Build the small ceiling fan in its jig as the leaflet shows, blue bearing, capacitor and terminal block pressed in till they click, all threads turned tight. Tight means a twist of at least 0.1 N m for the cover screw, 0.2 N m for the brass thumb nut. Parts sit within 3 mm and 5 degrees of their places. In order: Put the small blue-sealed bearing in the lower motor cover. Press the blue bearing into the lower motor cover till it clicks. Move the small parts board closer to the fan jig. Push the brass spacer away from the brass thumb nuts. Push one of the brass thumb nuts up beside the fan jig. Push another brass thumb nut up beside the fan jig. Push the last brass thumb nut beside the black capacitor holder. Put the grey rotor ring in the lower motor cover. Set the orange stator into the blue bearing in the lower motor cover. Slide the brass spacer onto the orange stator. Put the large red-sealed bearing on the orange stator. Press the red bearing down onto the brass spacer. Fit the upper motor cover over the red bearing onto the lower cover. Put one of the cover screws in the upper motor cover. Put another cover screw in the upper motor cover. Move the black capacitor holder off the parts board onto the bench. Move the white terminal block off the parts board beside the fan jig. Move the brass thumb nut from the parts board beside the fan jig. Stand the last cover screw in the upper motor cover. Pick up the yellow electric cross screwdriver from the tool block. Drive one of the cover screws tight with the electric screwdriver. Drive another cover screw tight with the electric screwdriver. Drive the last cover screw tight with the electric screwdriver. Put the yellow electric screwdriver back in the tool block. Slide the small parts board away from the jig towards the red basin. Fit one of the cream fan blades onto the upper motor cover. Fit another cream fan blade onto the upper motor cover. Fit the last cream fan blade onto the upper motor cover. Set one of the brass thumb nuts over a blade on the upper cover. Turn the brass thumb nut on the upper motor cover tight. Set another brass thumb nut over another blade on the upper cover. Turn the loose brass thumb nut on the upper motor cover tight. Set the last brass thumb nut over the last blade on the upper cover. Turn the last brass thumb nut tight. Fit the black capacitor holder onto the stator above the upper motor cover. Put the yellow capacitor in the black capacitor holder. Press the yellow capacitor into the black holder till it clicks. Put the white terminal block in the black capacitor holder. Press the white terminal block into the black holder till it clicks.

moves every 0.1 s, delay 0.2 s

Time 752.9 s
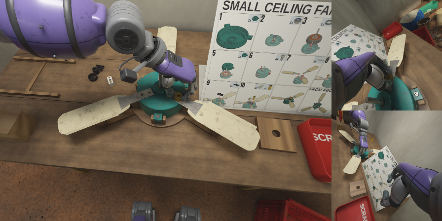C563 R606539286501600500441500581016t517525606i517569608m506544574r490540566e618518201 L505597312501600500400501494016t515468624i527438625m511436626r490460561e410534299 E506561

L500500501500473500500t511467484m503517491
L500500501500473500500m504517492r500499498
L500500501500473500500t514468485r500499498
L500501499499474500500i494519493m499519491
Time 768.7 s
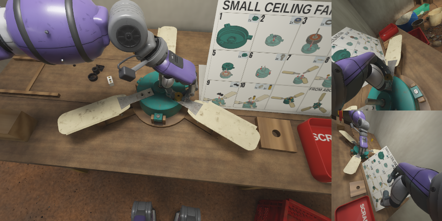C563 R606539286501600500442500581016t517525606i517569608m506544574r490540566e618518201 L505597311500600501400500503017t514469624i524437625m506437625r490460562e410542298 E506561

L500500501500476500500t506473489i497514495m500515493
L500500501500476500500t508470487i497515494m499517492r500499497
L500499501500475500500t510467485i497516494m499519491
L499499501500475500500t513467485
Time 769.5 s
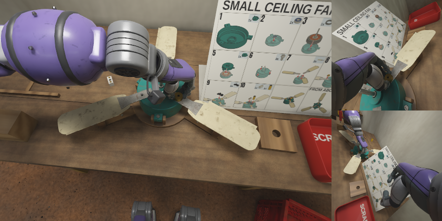C563 R606539286501600500442500581016t517525606i517569608m506544574r490540566e618518201 L505597311501600501417501444015t508467623i526438625m506437625r490458556e409547296 E506561

Lt515475491i496513495m499514494
L500500500t514476491m500513494
Lt513477491
Li496513495m500512494
Lt512474490i496514495m500513494
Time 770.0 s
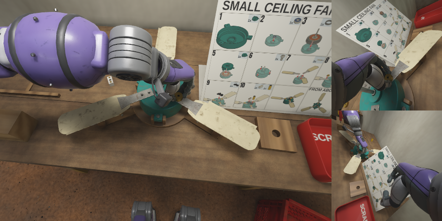C563 R606539287501600500441500581016t517525606i517569608m506544574r490540566e618518201 L506597311501600501421501439017t514469624i525438625m506437625r490457556e410548297 E506561

Lt512462481i495521491m499520490
Lt513455474i495525488m499524487
L500500500500496500500
L500500500500491500500m501522488
L501500500500485500500t513457475m502519490
L501500500500481500500t513458476i494524489
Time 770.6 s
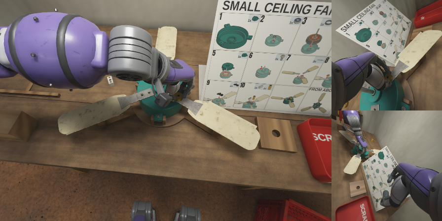C563 R606539287501600500442500581016t517525606i517569608m506544574r490540566e618518201 L505597311501600501422501438014t514468624i525438625m503439624r490457556e410548297 E506561

L500500500500479500500t514460478i494523490m503518491
L501499500500479500500t515462480i492523490m505513494
L503499500500480500500t514466483i490523490m503510495
L505499497499481499500t511467484i501525490m499509495e520506506
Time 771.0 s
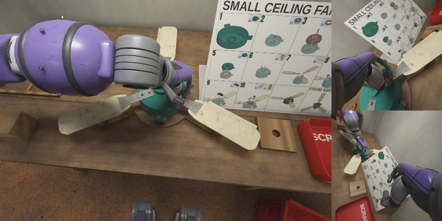C563 R606539287501600500442500581016t517525606i517569608m506544574r490540566e618518201 L505597311501600501439501421010t513466623i530438625m502443623r490457556e414551298 E506561

L505499497500480499500i504522491e522507506
L505500497500479500500e523507507
L506500496499482500500t513468485i498523491
L506499496499486500500i497522491
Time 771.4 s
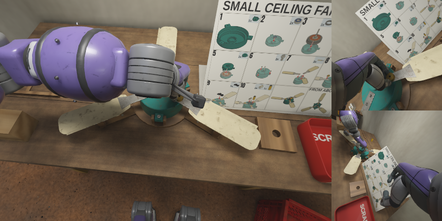C563 R606539287501600500441500581016t517525606i517569608m506544574r490540566e618518201 L505597312500600501464501407013t513467623i523436626m506442624r490457556e421554299 E506561

L506499496499492499500t515468485m499513494
L506499496500497499500t516468485
Lt517467484i496522491m499515493
Lt518467484
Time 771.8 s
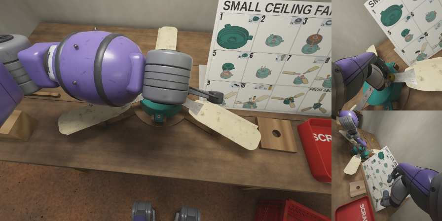C563 R606539286501600500441500581016t517525606i517569608m506544574r490540566e618518201 L504597312500600501484501401013t511466623i524437625m506439625r490457556e427557301 E506561

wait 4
Lt519468484
hold
hold
Lt514478492i497515495m499510496
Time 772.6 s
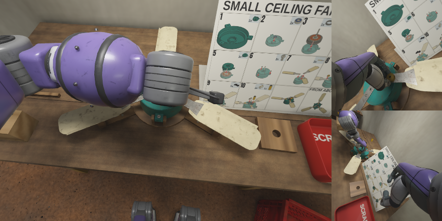C563 R606539286501600500442500581016t517525606i517569608m506544574r490540566e618518201 L505597312500600502485502401013t511466623i524437625m506439625r490457556e427557301 E506561

Lt503495499i499504499m500503499
Lt500501500i500499500m500499500
Lt500501500i501499500m500499500
L504500498t502501500i501499500m500498500
L502500499499500500500t502501500i500499500m500497500
Lt503507500i500495499m500493500r500501502
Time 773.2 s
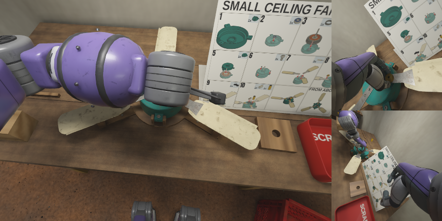C563 R606539287501600500442500581016t517525606i517569608m506544574r490540566e618518201 L505597311500600501485502401018t509469623i524434626m506437625r490457556e427557301 E506561

Lt504507500m500493499r500502506
Lt504506501i500497500m500495500r500502507
Lt502502501i499500500m500499500r500502506
Li500501500m500501500r500501505
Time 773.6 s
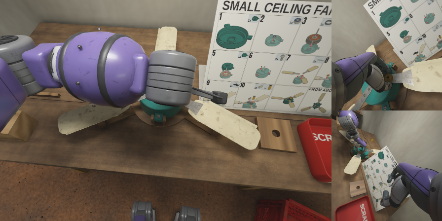C563 R606539287501600500442500581016t517525606i517569608m506544574r490540566e618518201 L506597311500600501485501401029t512474624i524431625m506431625r490458558e428557301 E506561

Lt501499500i500501500m500502500
hold
hold
hold
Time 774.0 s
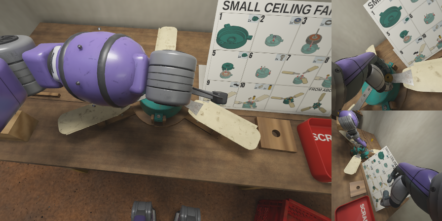C563 R606539287501600500441500581016t517525606i517569608m506544574r490540566e618518201 L506597311500600501485501401031t515476624i524430625m506430625r490460565e428557301 E506561

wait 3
L500500501t500497500i500504500m500503500
Lt500491500i500505500m500504500
L500500501500503500500t500493500i500506500m500504500
L500500500500507500500i500506500m500504500
L499500500500511500500t500501500i500501500m500504501
L499501501500515500500t500499499i500502499m500499500
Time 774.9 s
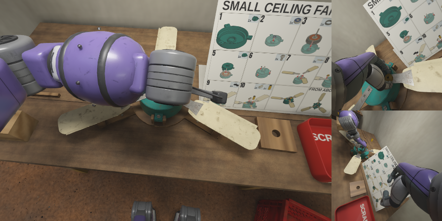C563 R606539287501600500442500581016t517525606i517569608m506544574r490540566e618518201 L506597311500600501483501401022t515471625i524435626m506434625r490460566e427557301 E506561

L500501500500520500500t500487497i499508498m500504498r500500499
L500500500500524500500t502475492i498513496m500508496r500500497
L500500500499526500500t501480494i498511497e477487495
L499500500500526500500t501480493i498512496r500500497
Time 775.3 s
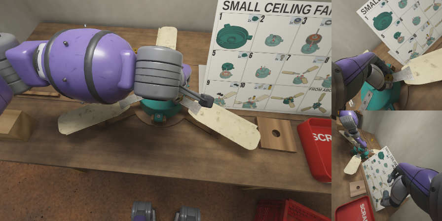C563 R606539287501600500441500581016t517525606i517569608m506544574r490540566e618518201 L506597312500600501463501407020t515471624i524436626m506436625r490460566e421555300 E506561

L500500500500526500500t500477491i498513495m499509496r500500497
L500500500500526500500t498475490i497515495m499509496
L500499500499527500500t497472489i497518494m500510496r500500497
L500500499499527500500t495472488i497520493m500510495e489486498
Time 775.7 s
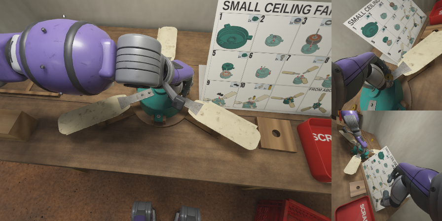C563 R606539287501600500442500581016t517525606i517569608m506544574r490540566e618518201 L506597312500600501432500427017t519469624i525436626m506438624r490460562e413550298 E506561

L501500499500523500500t493472488i498522492r500499497
L501500498500518500500t490472488m500508496
L501499497499511500500t488473488i499521493m501506497
Lt485472488r500499499
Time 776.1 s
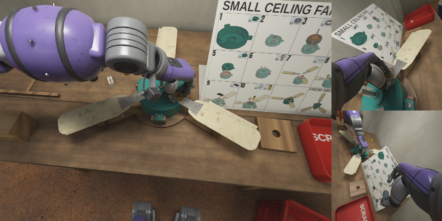C563 R606539287501600500442500581016t517525606i517569608m506544574r490540566e618518201 L505597312500600501411501455016t525468624i522433627m505441624r490459558e408545297 E506561

L502500496499503500500t490473488i499525491m501504498
Lt499474489i498527490m500506497r500499499
L502500495t510477491i498523493m499508497r499499499
Lt510489497i497517495m499507498
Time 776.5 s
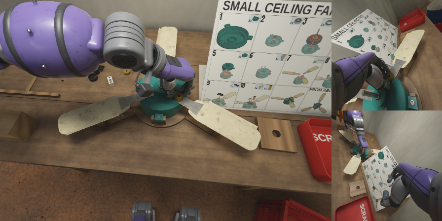C563 R606539286501600500442500581016t517525606i517569608m506544574r490540566e618518201 L505597313501600501407501462011t508463622i523432627m506443623r490458557e408544296 E506561

L499502495t511491498i497515495m500506498r500499500
Lt510498500i498510496m500501499r500501502
Lt509513504i499500498m501493501r500501505
Lt508523505i499493499m500487502r500504507
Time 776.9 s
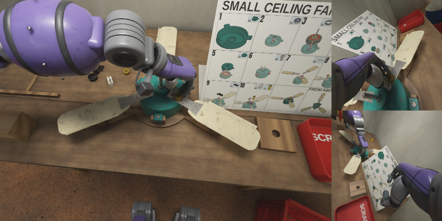C563 R606539287501600500441500581016t517525606i517569608m506544574r490540566e618518201 L506596313501600501407501464000t507453619i524437626m506443623r489457556e408544297 E506561

Lt508526506i500492500r500502508
Lt511527506i500493500m500493501
Lt511523504i500497500
Lt504507501
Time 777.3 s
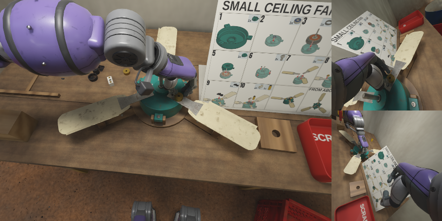C563 R606539287501600500441500581016t517525606i517569608m506544574r490540566e618518201 L506596312501600501407501464018t509464621i524432625m506432625r490460563e408544297 E506561

L500499500t499497500
L500494500t497493499
L500488500
L500486500
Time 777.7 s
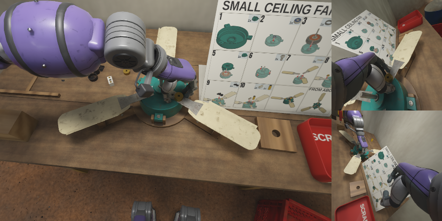C563 R606539287501600500442500581016t517525606i517569608m506544574r490540566e618518201 L506597312500600500407501464039t518483625i524429625m506429625r490460566e408544297 E506561

L500487500t499499500
L500492500
hold
hold
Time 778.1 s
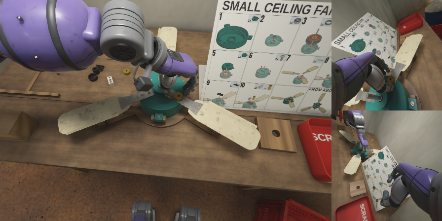C563 R606539287501600500441500581016t517525606i517569608m506544574r490540566e618518201 L506592312501600500407501464034t516478624i524429625m506429625r490460566e408542297 E506561

L500500500
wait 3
L500490500t500501500m500499500
L499479501e499485502
L496465506500499500500m500499500
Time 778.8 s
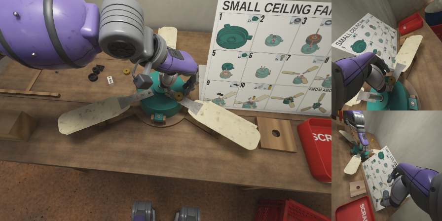C563 R606539287501600500441500581016t517525606i517569608m506544574r490540566e618518201 L506591311500600500407500464034t515477624i524429625m506429625r490460566e408541297 E506561

L492462514500497500500
L484472528500495500500
L477487540500493500500
L473501545500492500500
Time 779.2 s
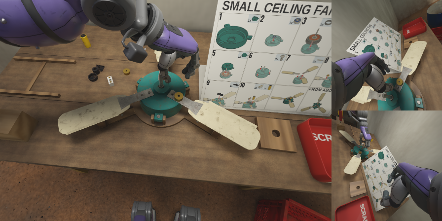C563 R606539287501600500441500581016t517525606i517569608m506544574r490540566e618518201 L503577316501600501408501462035t515478624i524429625m506428625r490460566e407534298 E506561

L472509546500491500500
L473512545500492500500e495502496
L473512547500491500500e499501499
L473511547500491501500
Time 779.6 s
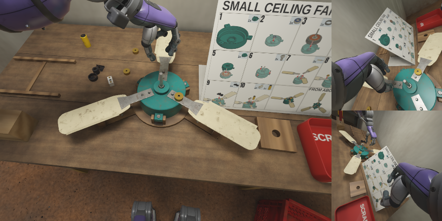C563 R606539287501600500442500581016t517525606i517569608m506544574r490540566e618518201 L493578334501600500413500451035t515478624i524429625m506428625r490460566e402534295 E506561

L473512546500492500500
L473511546501492500500
L473512546501491500500
L474513546501491500500
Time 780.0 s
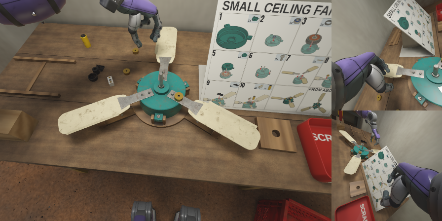C563 R606539287501600500442500581016t517525606i517569608m506544574r490540566e618518201 L481583354501600499419500441035t515478624i524429625m506428625r490460566e403535295 E506561

L474515545501492500500
L477521540501493501500e517506509
L481529533500494501500
L488537523500496500500
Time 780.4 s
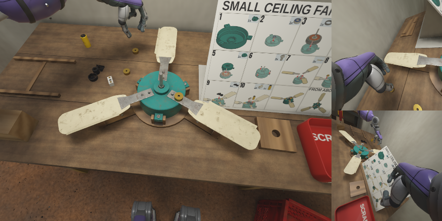C563 R606539287501600500442500581016t517525606i517569608m506544574r490540566e618518201 L471589373501600500427500432035t515478624i524429625m506428625r490460566e407538298 E506561

L494540511501498500500
L498534504
L500525501
L501513500
